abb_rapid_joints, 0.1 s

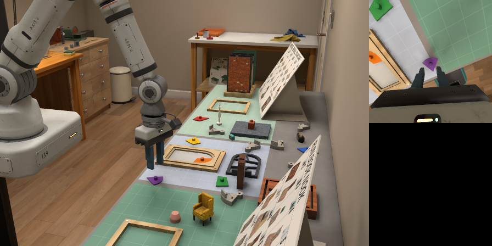R joints -5 32 125 0 23 28, 484 40 61, 0 0 -100, -38 -92 0, 30. Torso joints 499. Base. Camera 847 -931 580, -25 90 -36, 96 27 0
MoveAbsJ [-5.4,31.9,124.6,0.2,23.5,27.6], vmax, fine, tool0;
g_MoveTo 30.4;
Set_torso [499.3];
Set_base [0.0,0.0,0.0];

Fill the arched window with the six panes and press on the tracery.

MoveAbsJ [-5.5,32.8,124.6,-0.3,22.7,28.0], vmax, fine, tool0;
